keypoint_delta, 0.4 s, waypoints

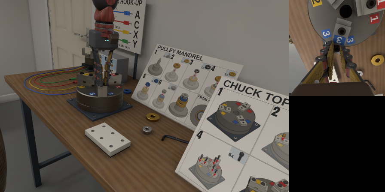R -129 256 687, 0 100 0, 82 0 57, 14. Camera 408, 5 41 91, 99 -11 0

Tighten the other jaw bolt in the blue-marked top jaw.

R501501499507499527489499475
